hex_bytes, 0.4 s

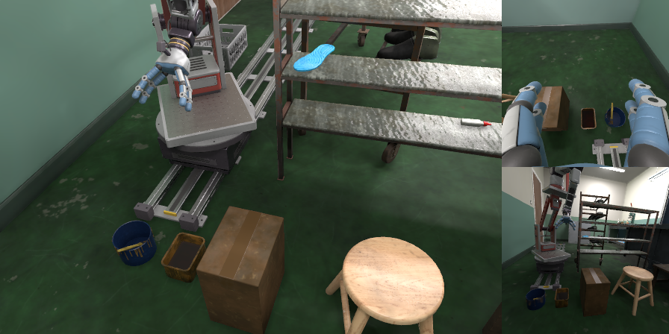R -286 544 925, -29 59 -76, -94 -1 35, 126, tips 18 -74 147, 18 74 147, -18 74 147, -18 -74 147. Base. Camera 1228, -5 66 75, 100 7 0

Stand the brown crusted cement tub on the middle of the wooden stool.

800800800800800800000800800800800800800800800800800800800761874670
